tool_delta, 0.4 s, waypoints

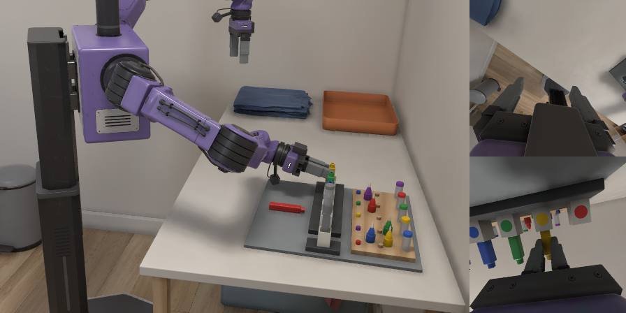R 281 613 1400, 95 25 -21, 21 0 98, 17. L 29 403 1865, 0 100 0, 31 0 -95, 94. Base. Camera 1506, 1 38 92, 100 -4 0

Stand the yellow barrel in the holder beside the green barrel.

R501500500500500500515 L500500500 B500500500
